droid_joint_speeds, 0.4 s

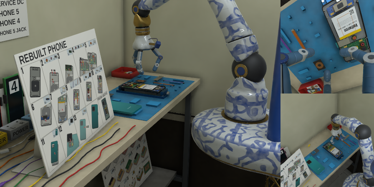R joints 18 25 4 94 -3 65 -48, 500 -128 75, -7 -1 -100, 83 56 -6, 62, tips 0 -39 141, 33 19 141, -34 20 141. Torso joints 403. Base. Camera -145 1287 477, 41 -86 -31, -90 -43 0

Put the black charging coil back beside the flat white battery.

[0.19, 0.25, 0.10, -0.27, -0.06, -0.07, -0.73, 0.56, 0.000, 0.000, 0.000, 0.000, 0.000, 0.000, 0.000, 0.000, 0.000, 0.000, 0.000, 0.000, 0.000]
